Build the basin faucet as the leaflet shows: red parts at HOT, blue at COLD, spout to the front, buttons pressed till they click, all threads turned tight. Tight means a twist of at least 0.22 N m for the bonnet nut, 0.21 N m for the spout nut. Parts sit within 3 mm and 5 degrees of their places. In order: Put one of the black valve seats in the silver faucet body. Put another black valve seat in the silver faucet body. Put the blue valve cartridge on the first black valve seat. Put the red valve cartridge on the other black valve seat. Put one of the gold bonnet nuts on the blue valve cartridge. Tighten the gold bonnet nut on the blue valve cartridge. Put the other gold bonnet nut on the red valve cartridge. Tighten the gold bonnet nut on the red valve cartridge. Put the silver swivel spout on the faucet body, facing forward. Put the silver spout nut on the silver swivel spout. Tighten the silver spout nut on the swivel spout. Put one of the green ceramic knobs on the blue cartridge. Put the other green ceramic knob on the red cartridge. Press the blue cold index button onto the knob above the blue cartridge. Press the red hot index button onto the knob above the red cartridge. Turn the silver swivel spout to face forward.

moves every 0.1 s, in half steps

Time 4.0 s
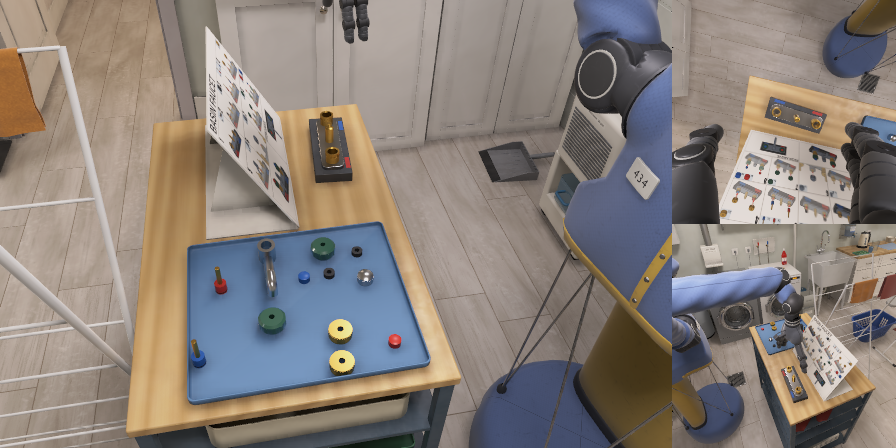C543 R507623554500600500534500406152t500408677i515590678m485590678e613525587

R503496498
R503498498
hold
Re495500507
hold
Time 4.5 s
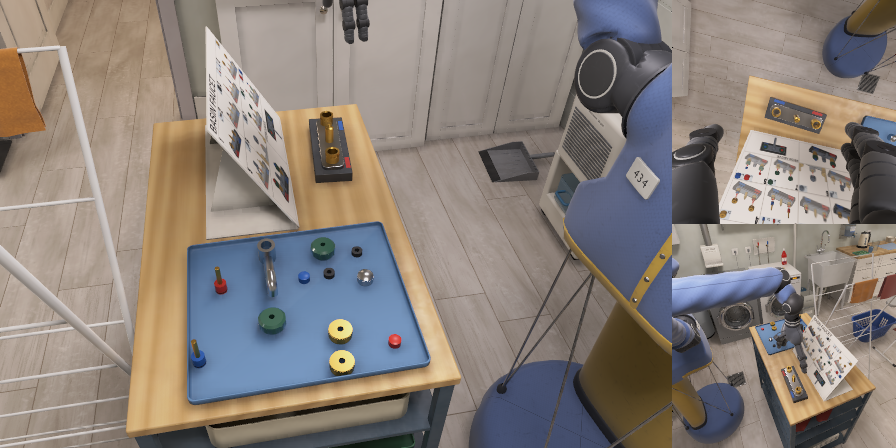C543 R507623554500600500534500406152t500408677i515590678m485590678e613525587

Re493496511
Re492496514
Re490494515
Re490494515
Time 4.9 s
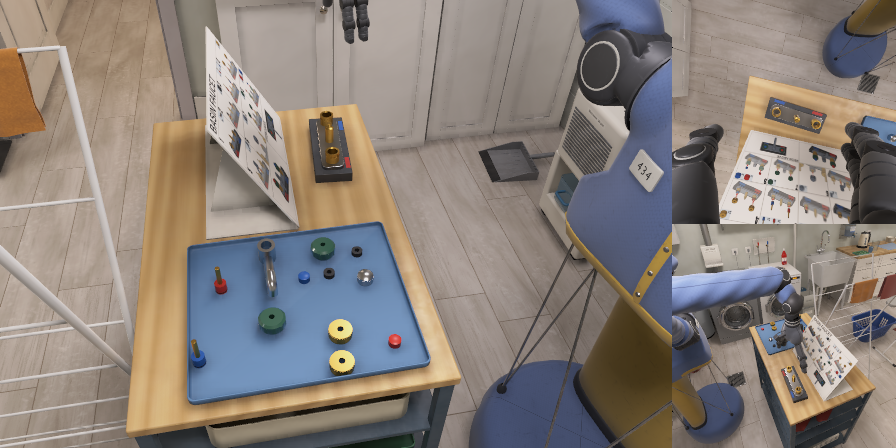C543 R507623554500600500534500406152t500408677i515590678m485590678e612523589

Re490490515
Re489490518
Re488490519
Re488488519
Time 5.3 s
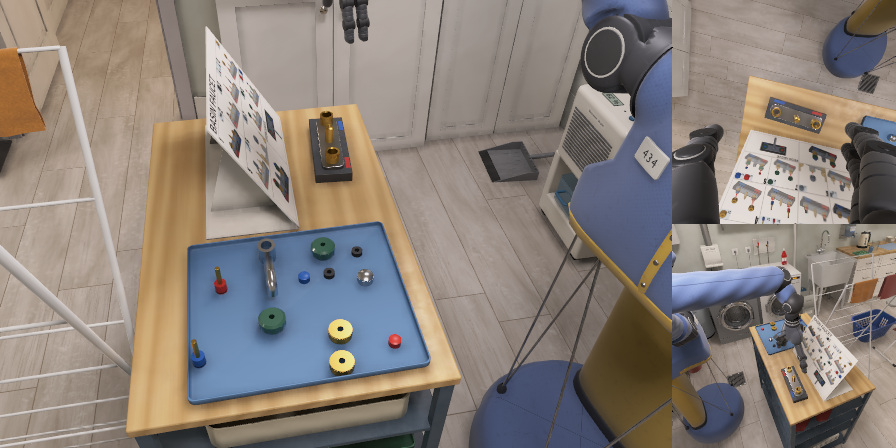C543 R507623554500600500534500406152t500408677i515590678m485590678e610519592

Re488486519
R503498498e488486519
Re488486519
Re488486519
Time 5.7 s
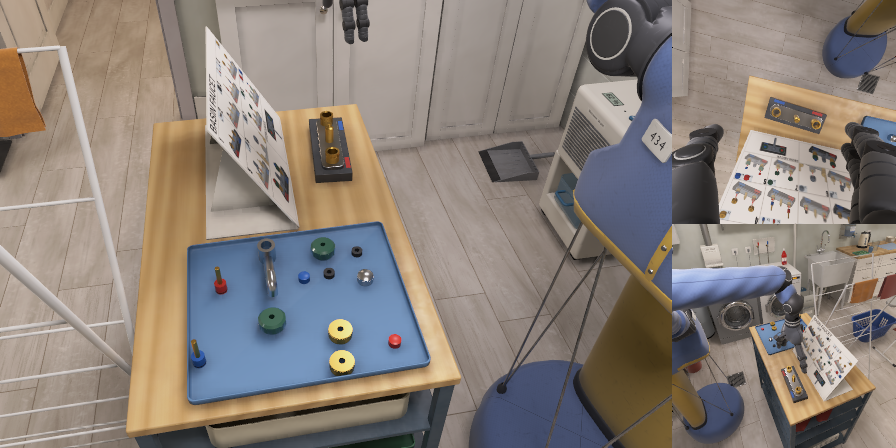C543 R507624554500600500534500406152t500408677i515590678m485590678e608515595

Re487486517
Re487486517
Re487486517
Re487486517
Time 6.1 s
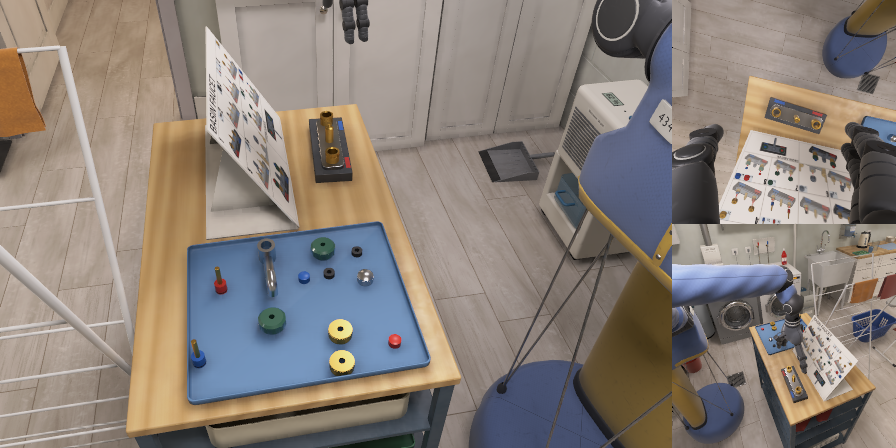C543 R507624554500600500534500406152t500408677i515590678m485590678e605511598

Re487486517
R503496498e486486515
Re486486515
Re486486515
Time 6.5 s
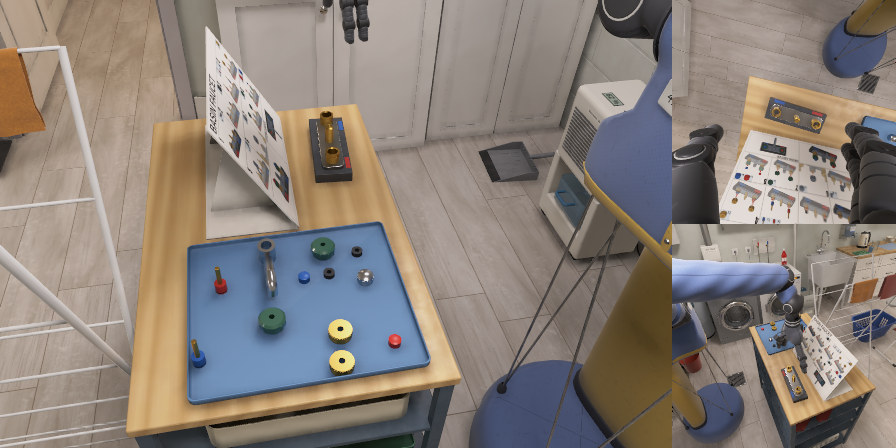C543 R507623554500600500534500406152t500408677i515590678m485590678e602507600

Re486486515
Re487486514
Re486486512
R503496498e486486512
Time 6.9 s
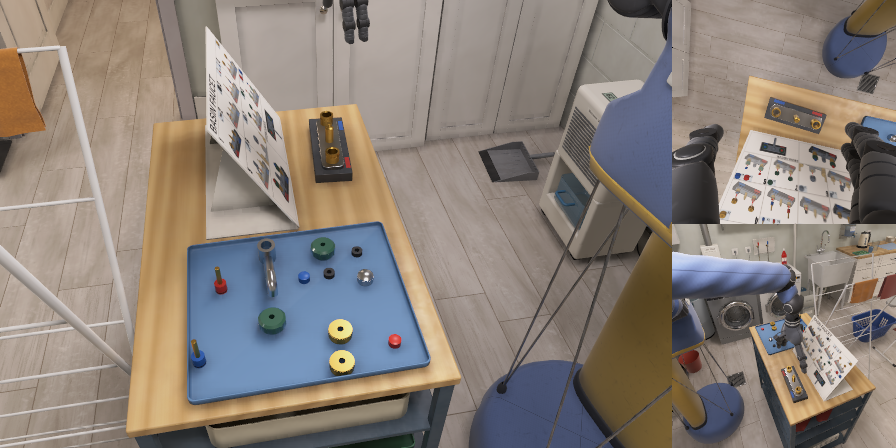C543 R507624554500600500534500406152t500408677i515590678m485590678e599502603

Re486486512
Re486486512
Re486488512
Re488488511
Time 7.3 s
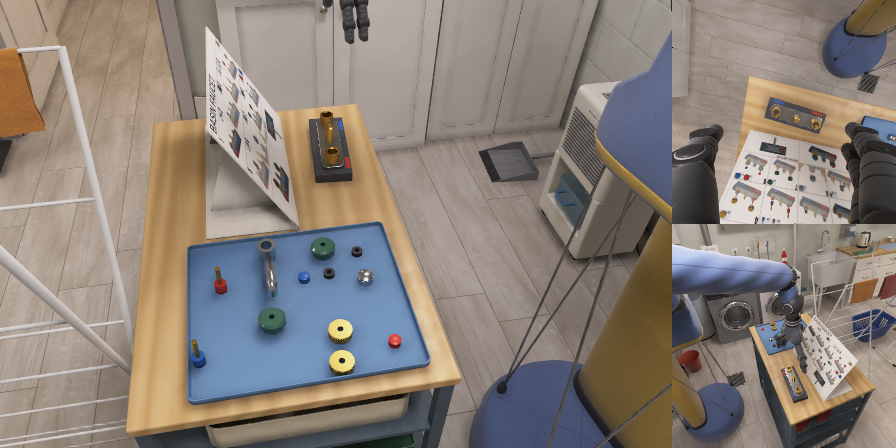C543 R507623554500600500534500406152t500408677i515590678m485590678e596498605

Re490490510
R503494498e493494508
Re495496507
Re495498507
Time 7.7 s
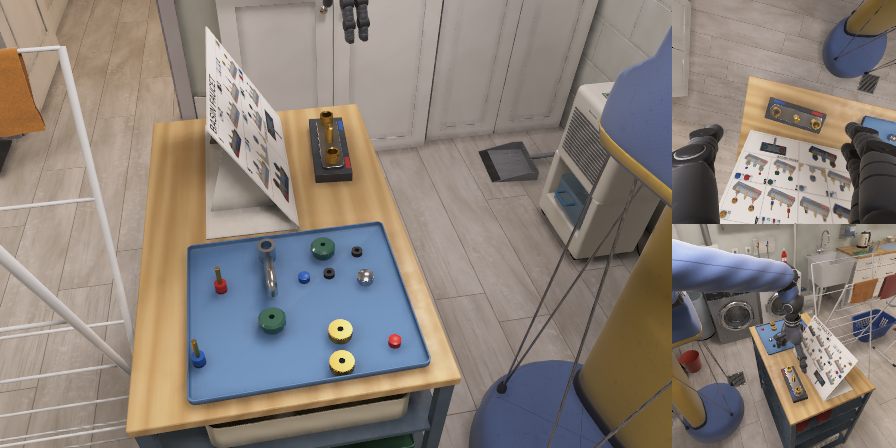C543 R507623554500600500534500406152t500408677i515590678m485590678e594496606

hold
R503496498e498500504
hold
hold
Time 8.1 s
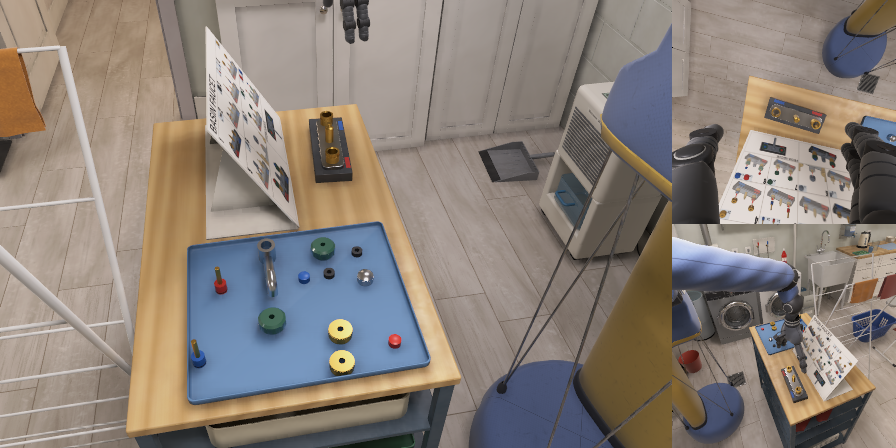C543 R507623554500600500534500406152t500408677i515590678m485590678e594495606

hold
hold
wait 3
R502498496498502501500
hold
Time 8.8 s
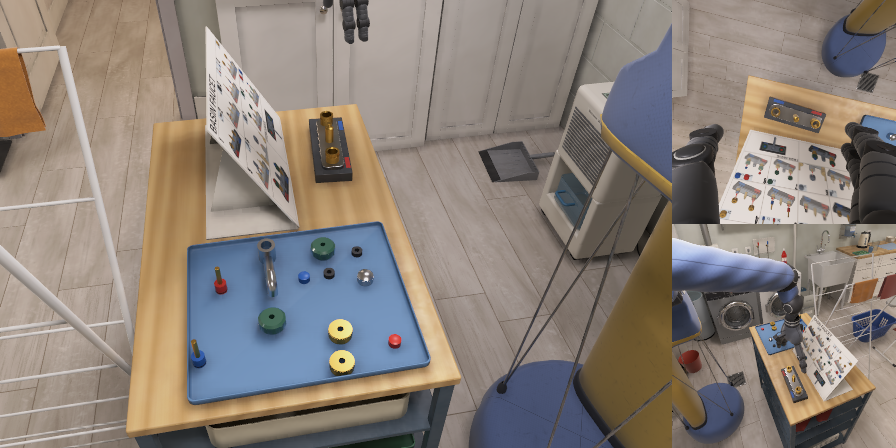C543 R507623554500600499534499406152t500408677i515590678m485590678e594495606

R502500496498502501500
R502500496497502502500
R502500495497504502500e503522514
R502502495496504500500e498524513
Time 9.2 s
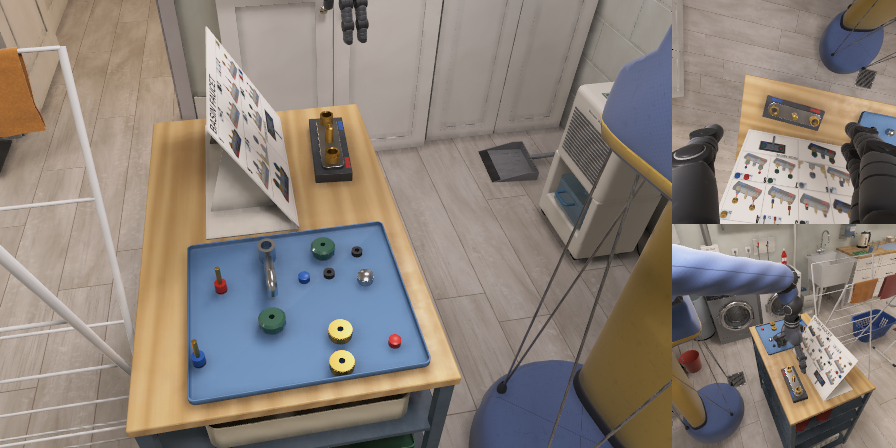C543 R507624553499600497531497405152t500408677i515590678m485590678e595497608

R501504493496504500500e501524513
R500502491496504500500e503524514
R501502490494506501500e505524513
R501504490494506501500e504528516
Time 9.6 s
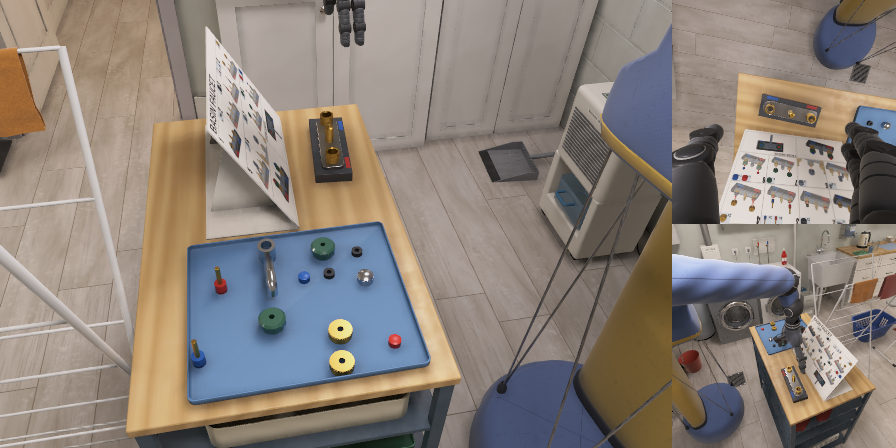C543 R506626552499600492528493404152t500408677i515590678m485590678e596502611

R500506488494506501500e505528518
R499506487492506502500e504530516
R498506485492506502500e504534516
R498506485492506502500e504536516
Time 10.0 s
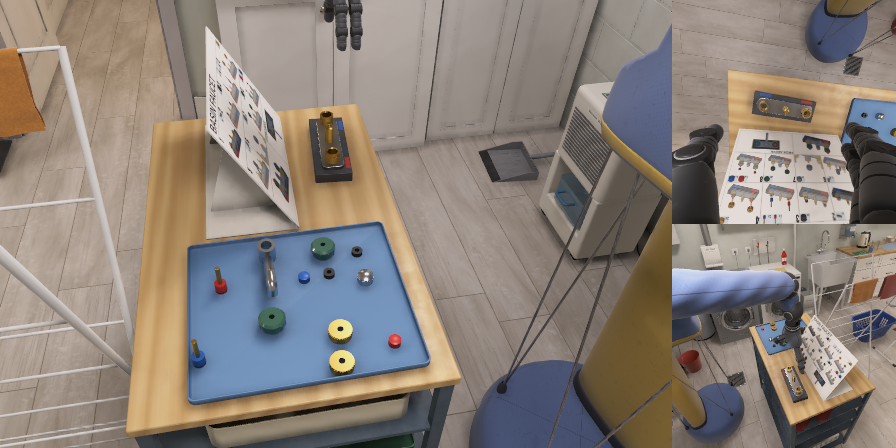C543 R505628549497599487524488404152t500408677i515590678m485590678e597508614

R497506483492506502500e502538515
R495508480491508500500e500540516
R494508478491508500500e499540514
R495508475489506501500e502542515
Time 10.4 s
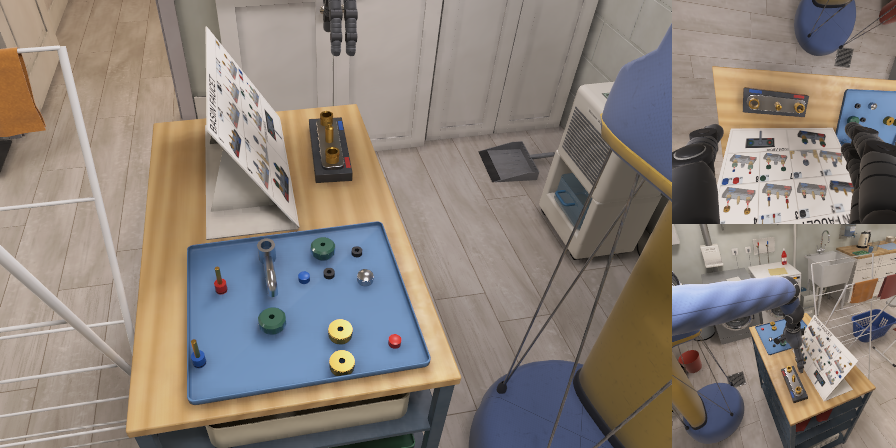C543 R504630545496598481519482403152t500408677i515590678m485590678e597516617

R494508473489506501500e502542515
R493508472488508500500e496546514
R492506470488508500500e495544512
R490506466488508500500e495544512
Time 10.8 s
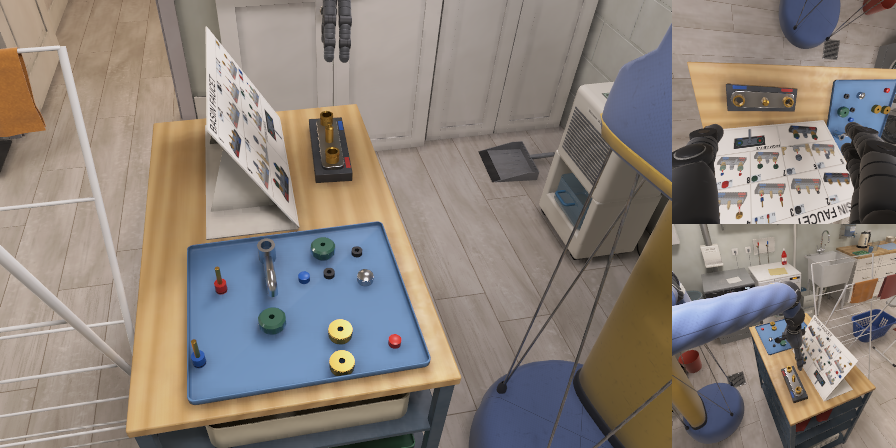C543 R501632538494596472513473405152t500408677i515590678m485590678e597526620

R491506464488506500500e495546512
R491508459487506501500e493546508
R487506457487506501500e491548508
R488504454488506500500e484548504
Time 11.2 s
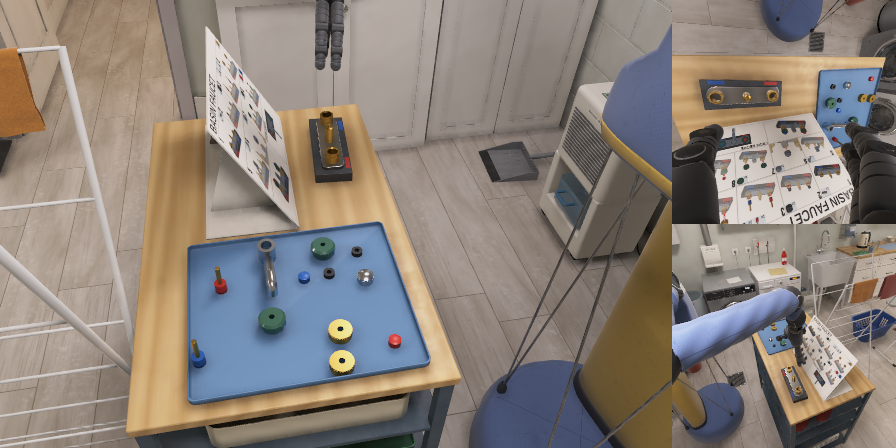C543 R498634530493593463508464407152t500408677i515590678m485590678e594536622

R487502452488506500500e483546503
R488502450486506499500e484544500
R488502447486504499500e480546497
R486500443487504498500e476546498
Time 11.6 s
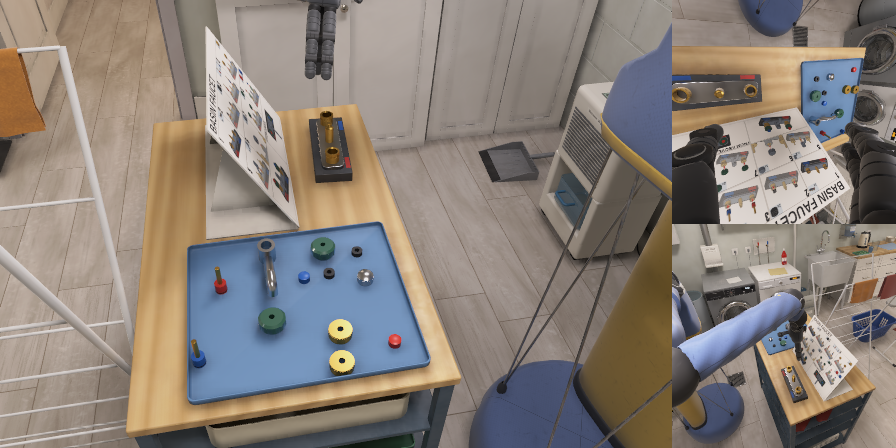C543 R495635518492589454504455411152t500408677i515590678m485590678e590548622

R486498443487504498500e473544492
R486498439487504498500e473544492
R487494436487502498500
R488496433486502496500
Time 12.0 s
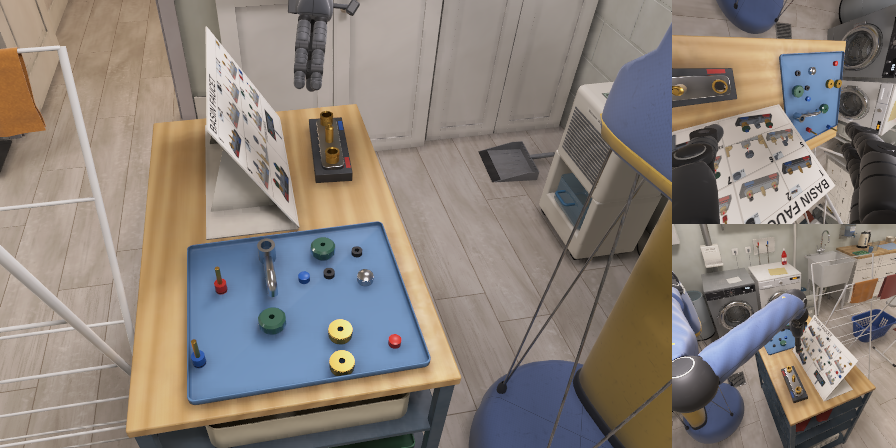C543 R491635505493584446501446416152t500408677i515590678m485590678e582558620

R488492433489502497500
R489492432489500497500
R489488428489500497500e460534481
R488486426489500497500e459526480
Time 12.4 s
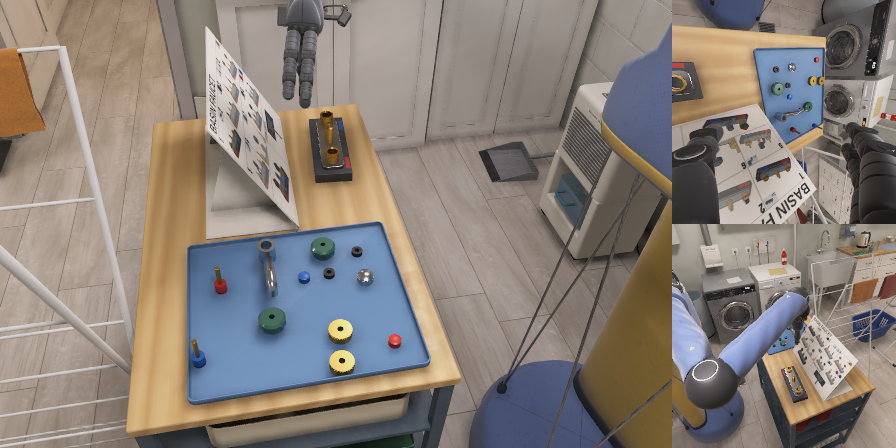C543 R488634492495580441499441420152t500408677i515590678m485590678e573567616

R490482425491500496500e457520476
R492480422491498496500e452524472
R491478420491498496500e454520471
R493480423492498498500e450516468
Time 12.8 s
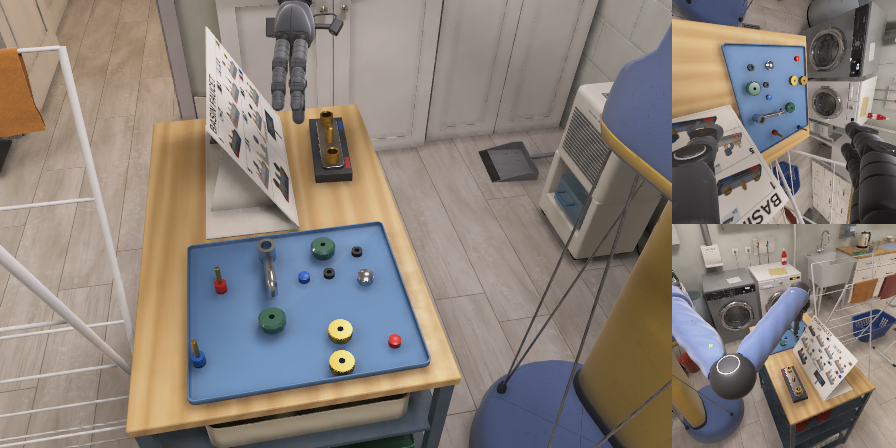C543 R485630473499576435497435424152t500408677i515590678m485590678e562572609

R495476422494498497500e451516466
R498476423494498497500e454512467
R501478424495496496500e453502465
R503478425496494498500e451502461
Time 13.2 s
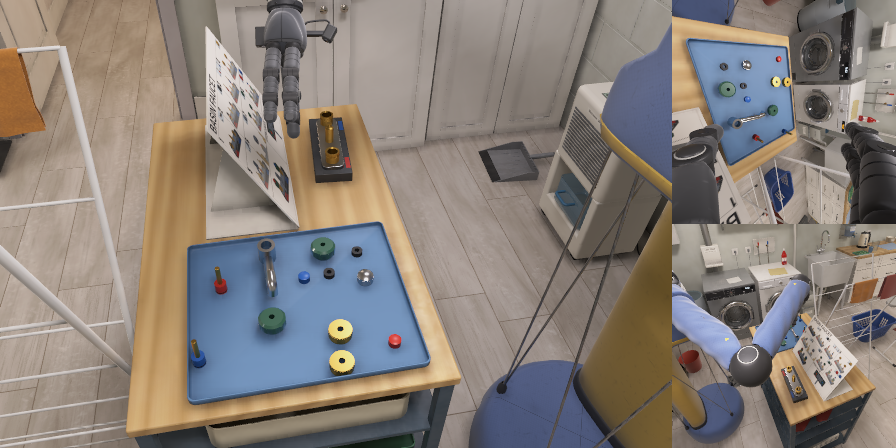C543 R484626456503573432497432427152t500408677i515590678m485590678e550574601

R505480424498494497500e449498458
R509486426500494496500e450494457
R513490429502494495500e449488455
R513494433502492496500e451488454
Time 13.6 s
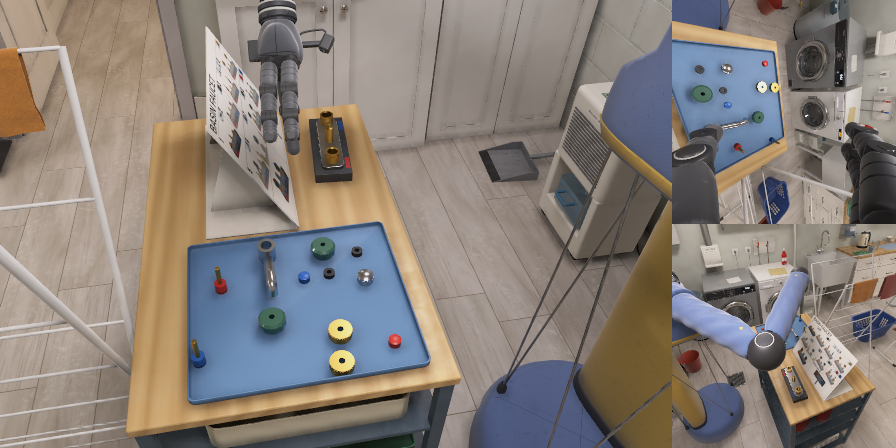C543 R486624441509574433498433426152t500408677i515590678m485590678e538572590

R514498435505492497500e452482451
R517502440507492496500e454480450
R518504442507492496500e456474451
R518504446508492498500e456472451
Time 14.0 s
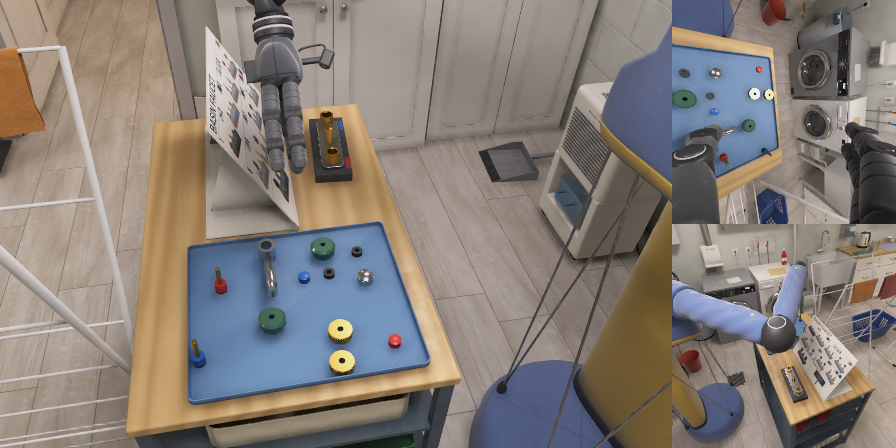C543 R489625428516576437501436423152t500408677i515590678m485590678e527568579

R516504452511494499500e458470450
R515506457512494498500e460464449
R515504457511492499500e463462450
R515504462512494500500e468464451
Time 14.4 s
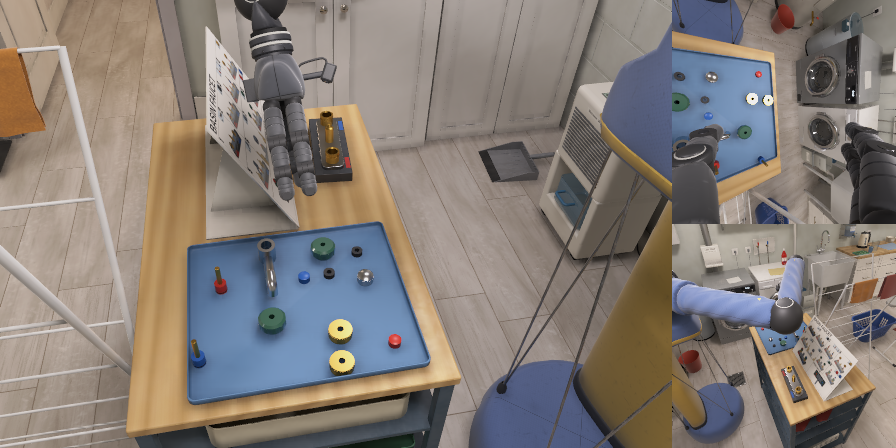C543 R491627418520581445504443418152t500408677i515590678m485590678e518560567

R514504467514494501500e469460449
R509504472514496501500e473454449
R506502474514496501500e475454452
R506500478514496504500e480452452
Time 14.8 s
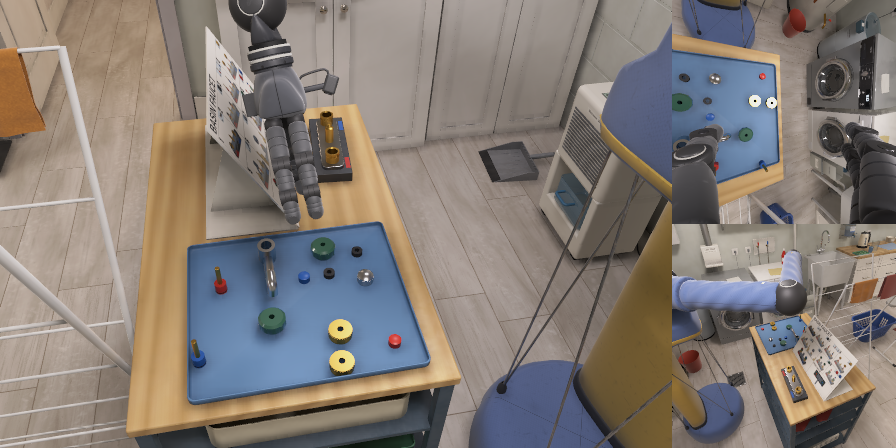C543 R493628412521586454508452413152t500408677i515590678m485590678e512550556

R505502481514496504500e482450453
R503500485514498504500e486450455
R500498488515498506500e488450454
R500496491515498506500e490452453
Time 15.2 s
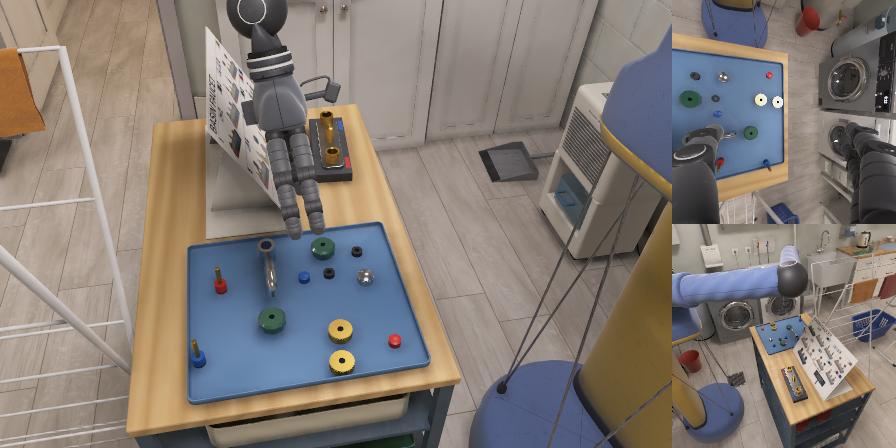C543 R492629410519591464511461408152t500408677i515590678m485590678e509538545

R498496492515498506500e491450452
R495496496515500506500e494452457
R495494498515500506500e496452461
R494494501513500507500e499454462
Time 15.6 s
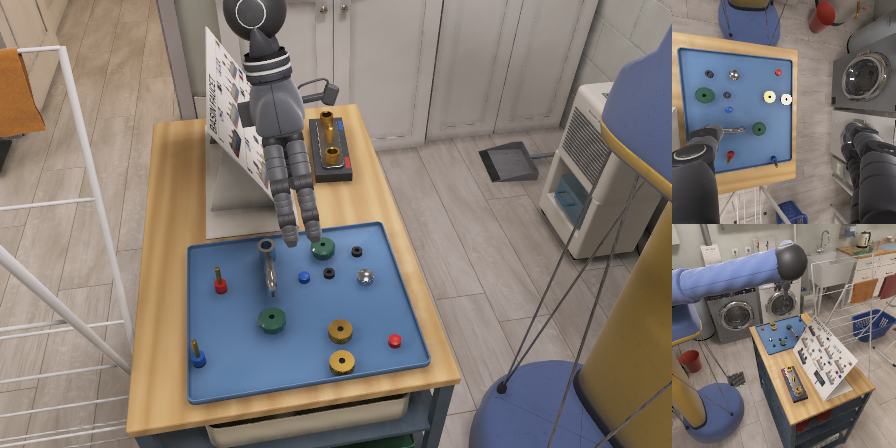C543 R491629410516595474512471405152t500408677i515590678m485590678e507527536

R492492502513500507500e501456465
R490492503513502507500e502456462
R489490504513502507500e504458466
R490488506513502507500e505460468
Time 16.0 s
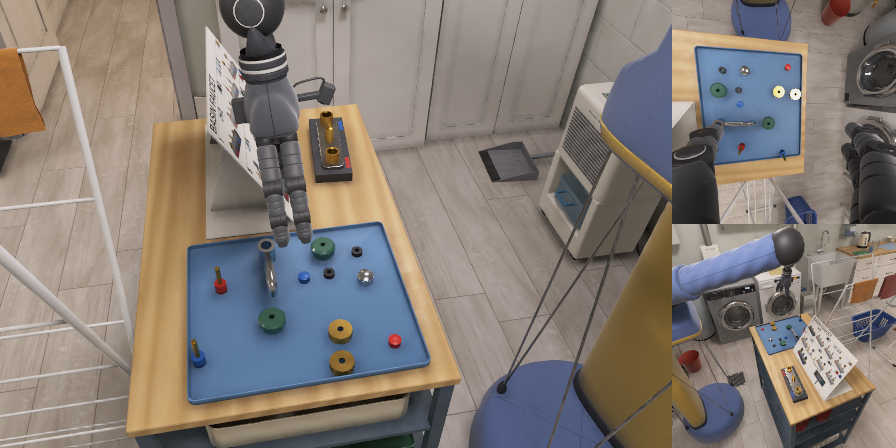C543 R488628411512598482512481403152t500408677i515590678m485590678e508517528

R491490508511502507500e506462469
R491490508510502506500e505464472
R489488509510502506500e506468474
R491488508510502506500e506470474
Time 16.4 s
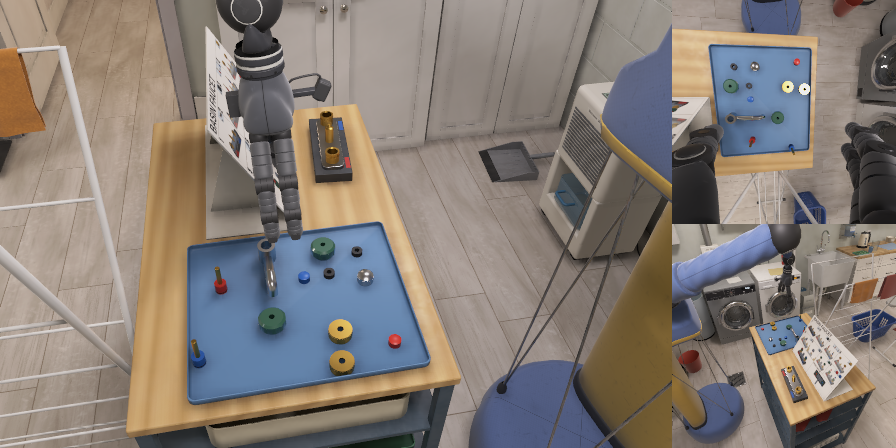C543 R485626413508599489511489401152t500408677i515590678m485590678e510509522

R491486508508502507500e508470473
R491488508507502505500e506474478
R491488508507502505500e505478481
R492488507507502505500e505480481
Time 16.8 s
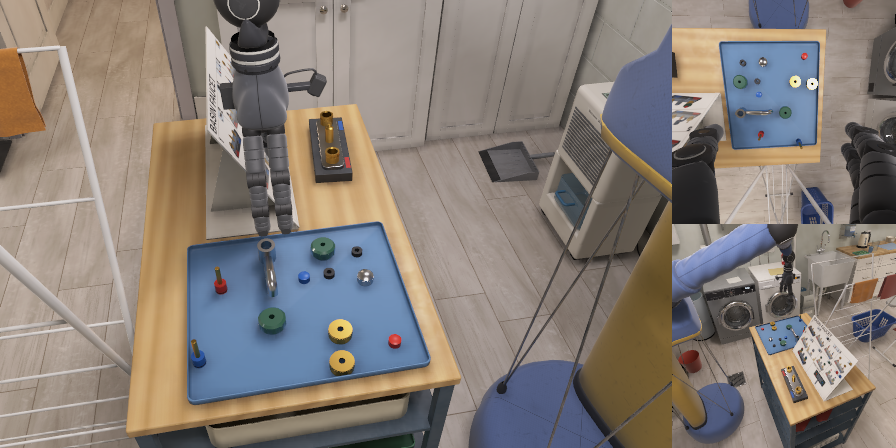C543 R482624416504600495510494401152t500408677i515590678m485590678e512502518

R494488506506500506500e506482483
R494488506505500504500e506484485
R496490505504502502500e504488486
R498492504504502502500
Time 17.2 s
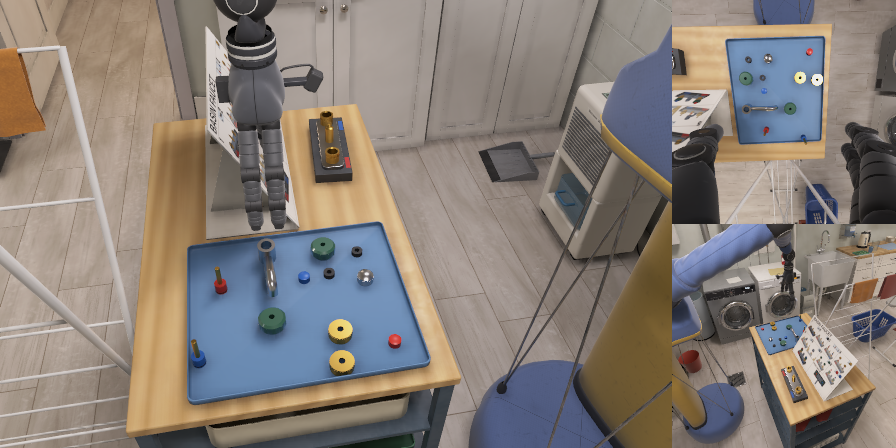C543 R480622417501600498509498400152t500408677i515590678m485590678e513497515

R498492504504502502500
R499494503504500502500
R500496500
R502496499
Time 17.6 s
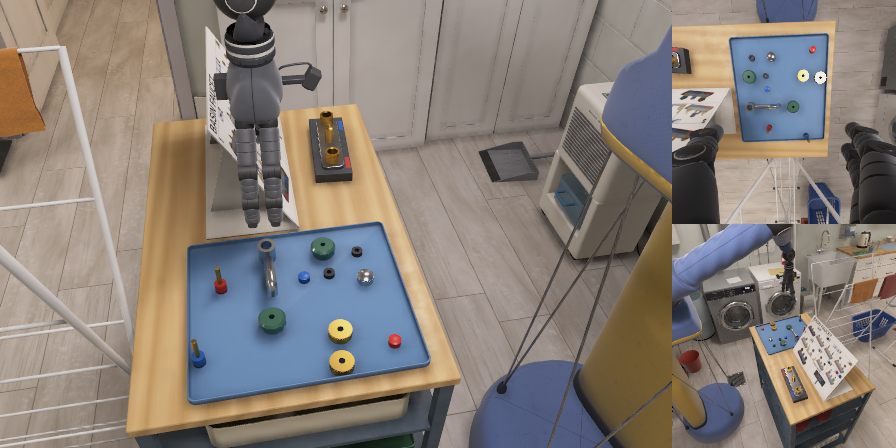C543 R479622418500600500509500400152t500408677i515590678m485590678e514496514

hold
hold
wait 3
R507496496
hold
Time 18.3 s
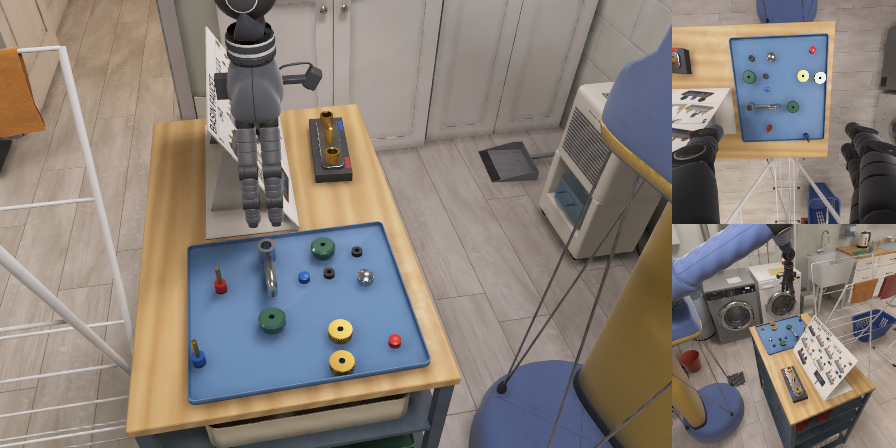C543 R479621418500600500509500400152t500408677i515590678m485590678e514496514

hold
R504496500
hold
R502500499
R503516498e494510494
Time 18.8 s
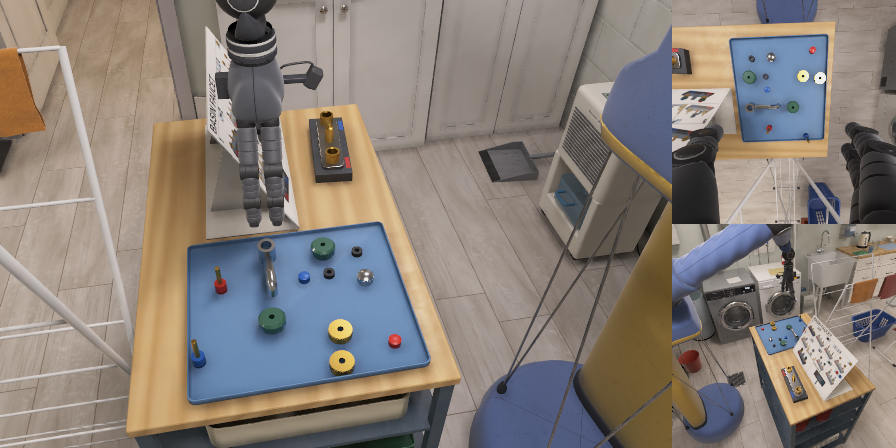C543 R479621418500600500509500400152t500408677i515590678m485590678e514496514

R503536498e487524493
R503556498e471560505
R502568499e465574508
R503574501
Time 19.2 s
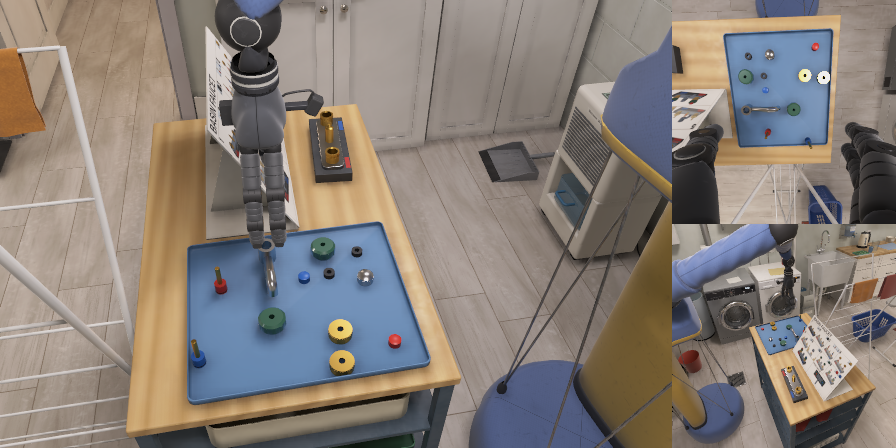C543 R479633418501600500509500400152t500408677i515590678m485590678e509506514

R503568498
R505550497
R505532497
R504512500
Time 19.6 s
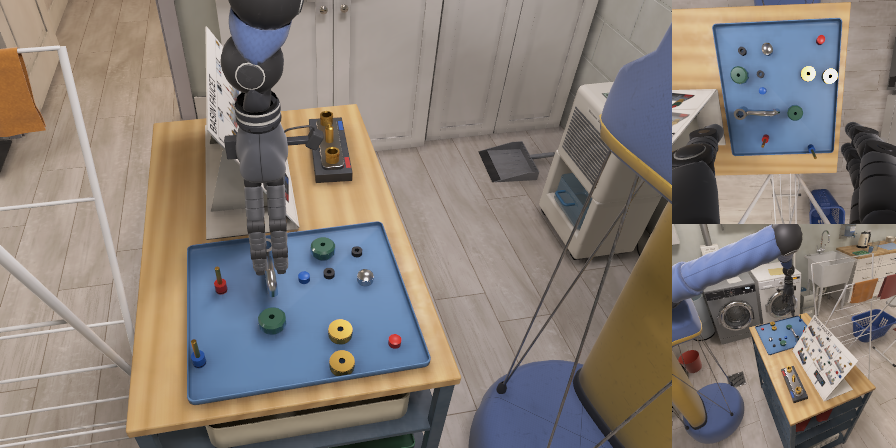C543 R479646417501600500509500400152t500408677i515590678m485590678e506513512

R503502501
hold
hold
hold
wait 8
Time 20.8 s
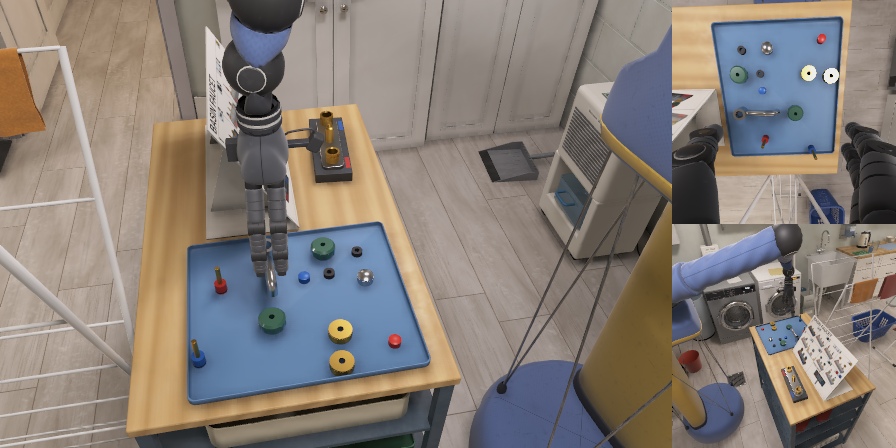C543 R479646418500600500509500400152t500408677i515590678m485590678e505514513

R514510508500504500500t500508500i500492500m500492500
R525522520500510500500t500512500i500488500m500488500e497518520
R532530528500514500500t500511500i500489500m500489500e499520526
R533532530500516500500t500509499i500490499m500490499e498524529
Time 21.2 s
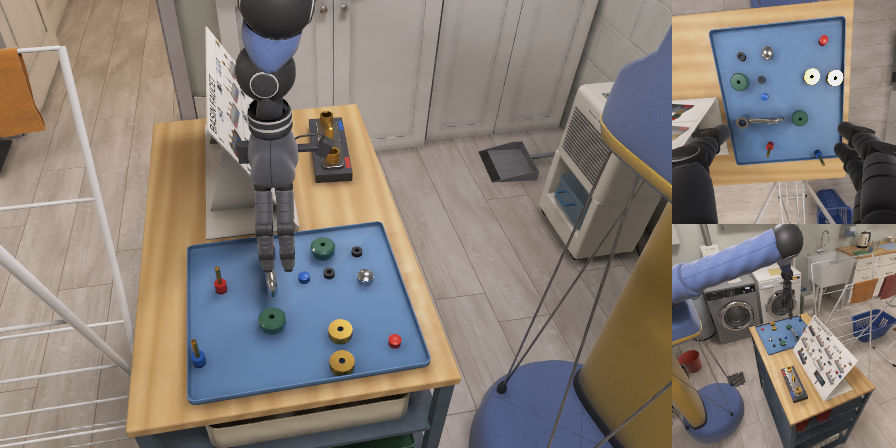C543 R483651422500600500503500400137t500419677i515579679m485579679e505516516

R536534530500516500500t500507500i500489500m500489500e496528530
R533534530500516500500t500506500i500489500m500489500e497528531
R535536529500516500500t500506500i500488500m500488500e498530529
R536534530500516500500t500507500i500489500m500489500e499530531
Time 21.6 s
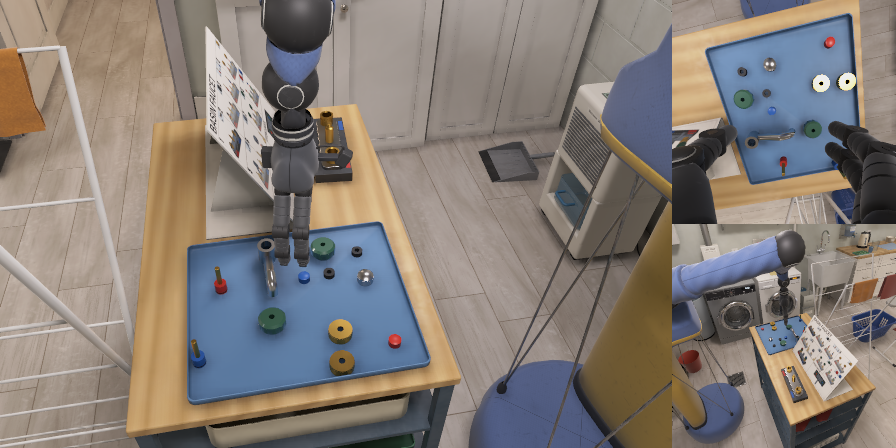C543 R490659428500600500490500400116t500427677i515566678m485566678e505522522

R534532531500516500500t500507500i500489500m500489500e500526532
R536534530500516500500t500508500i500488500m500488500e499534531
R536534530500518500500t500508500i500488500m500488500e498558540
R533534530500518500500t500509499i500488496m500488496e499562547
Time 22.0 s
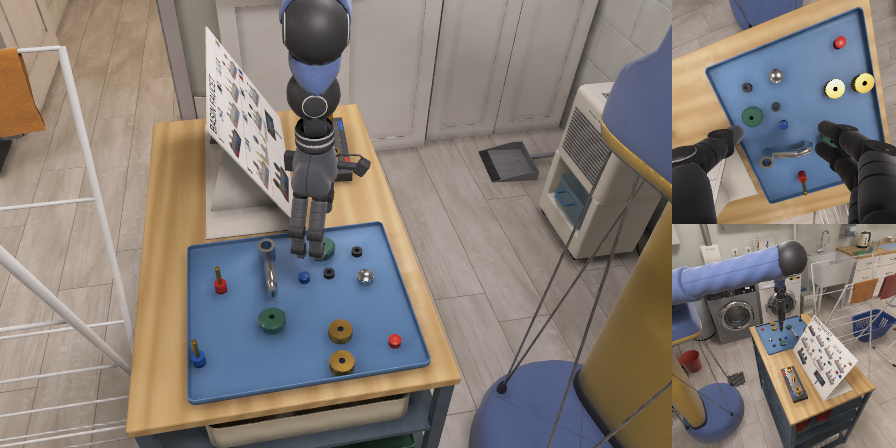C543 R498667435500600500477500403092t500437677i515552678m485552678e505529530

R534536531500516500500t500509500i500488490m500488490e501550538
R533534530500516500500t500510500i500488484m500488484e503534530
R535534529500516500500t500509500i500489486m500489486
R536534530501516502500t500511493i500489491m500489491
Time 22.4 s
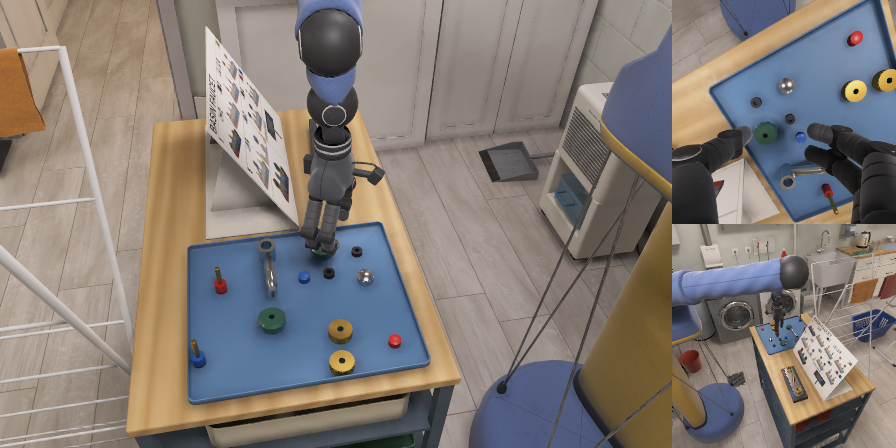C543 R504676442500600500465500406064t500448677i515535663m485535663e505538537

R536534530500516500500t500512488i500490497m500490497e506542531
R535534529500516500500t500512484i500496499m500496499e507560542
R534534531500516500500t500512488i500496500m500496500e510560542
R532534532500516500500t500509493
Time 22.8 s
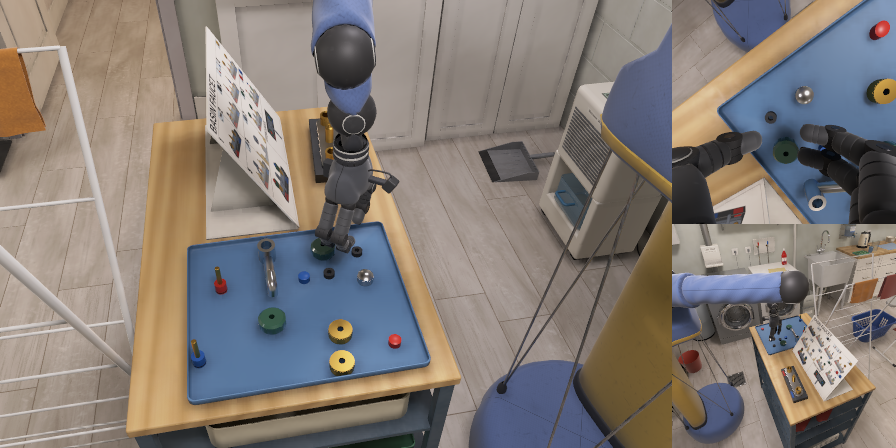C543 R511683449500600500455500411042t500462663i515528660m485528660e507548544

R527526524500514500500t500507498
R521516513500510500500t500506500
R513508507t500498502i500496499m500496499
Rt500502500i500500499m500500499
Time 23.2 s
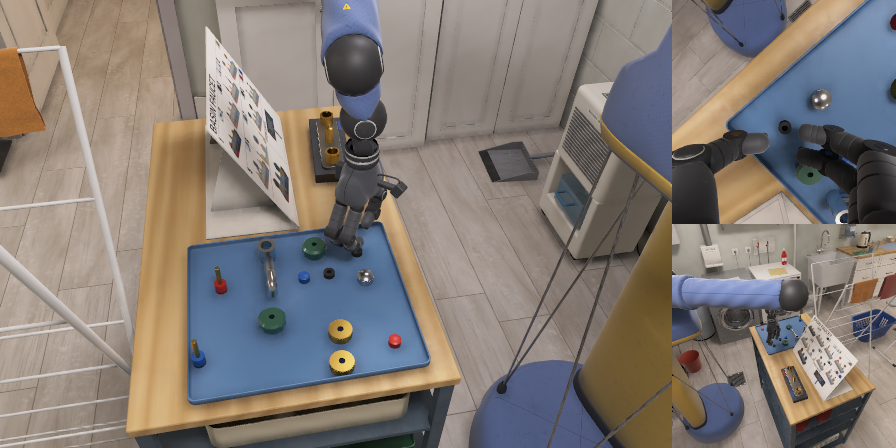C543 R516688453500600500447500415031t500471659i515525660m485525660e508552548

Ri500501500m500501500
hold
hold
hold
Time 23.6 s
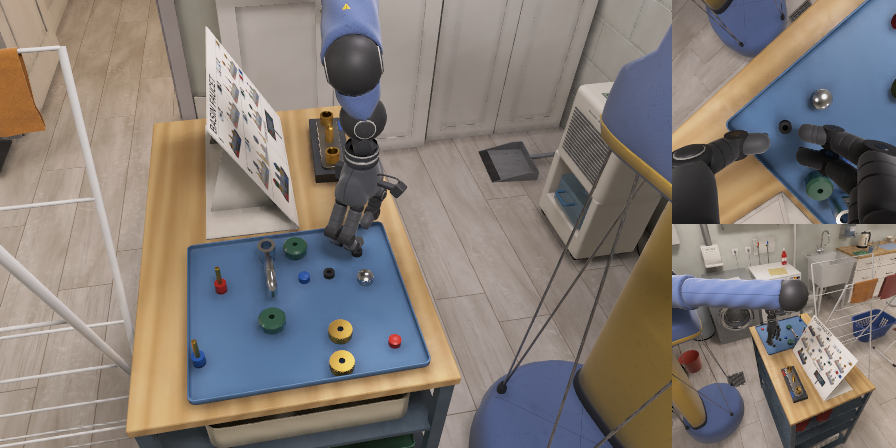C543 R515689454500600500447500415031t500472659i515526660m485526660e508552548

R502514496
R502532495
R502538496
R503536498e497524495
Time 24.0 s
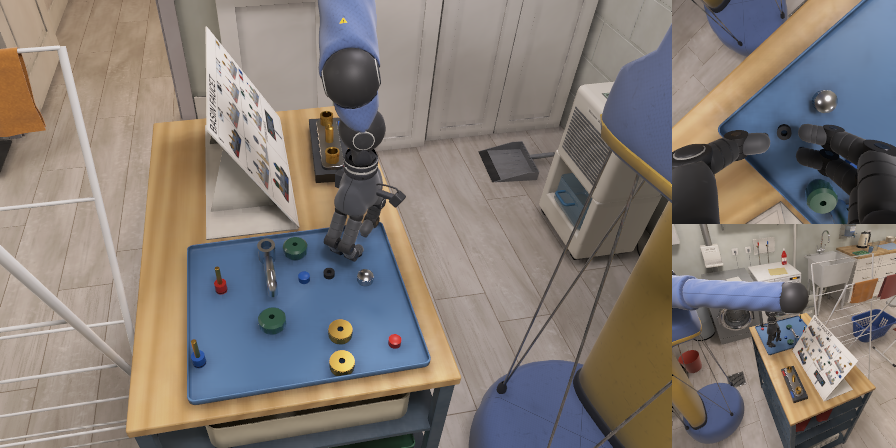C543 R515695453500600500447500415031t500472659i515526660m485526660e507556546

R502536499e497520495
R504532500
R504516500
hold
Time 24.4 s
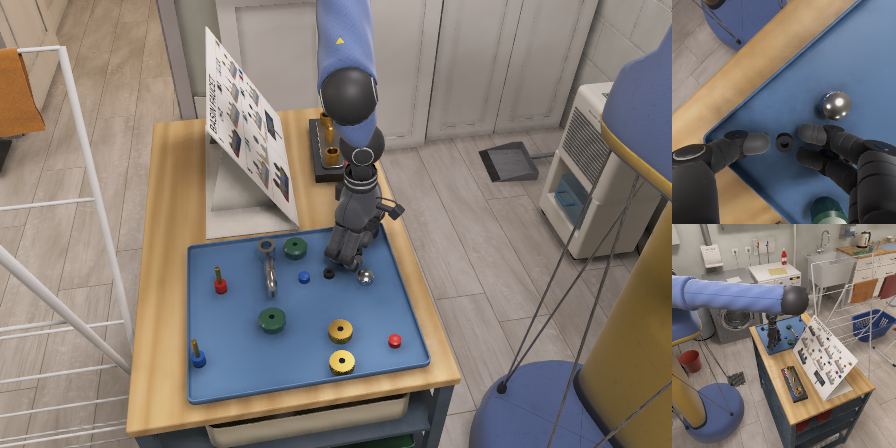C543 R515701453500600500447500415031t500472659i515526660m485526660e506560544

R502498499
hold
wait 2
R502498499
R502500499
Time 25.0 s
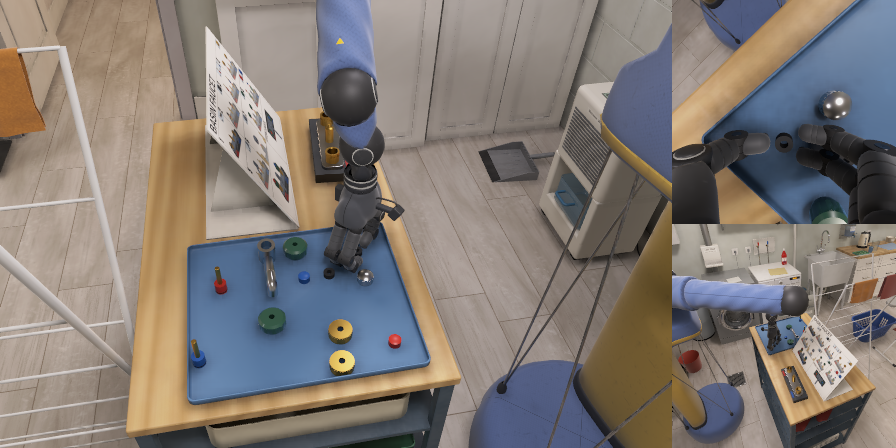C543 R515702453500600500447500415030t500472659i515526660m485526660e506560545

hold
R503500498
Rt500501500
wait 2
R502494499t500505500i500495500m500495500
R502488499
